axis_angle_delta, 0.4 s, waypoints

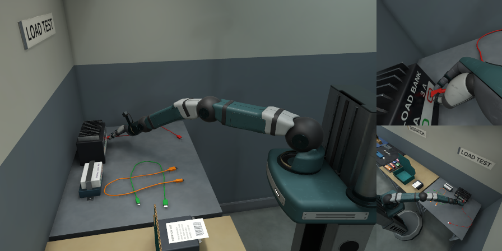R 815 -445 60, 89 14 -43, 3 -97 -25, 0, tips 8 39 123, 16 59 126, 6 45 63. Base. Camera 425 793 705, 0 -90 -43, -100 0 0

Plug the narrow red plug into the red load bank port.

position: 0.5 0.5 -0.6; rotation: 0.01 0.00 1.00 0.5; thumb: 1.0 2.8 -1.3; index: 0.7 -3.3 -1.6
base: 0.0 0.0 0.0
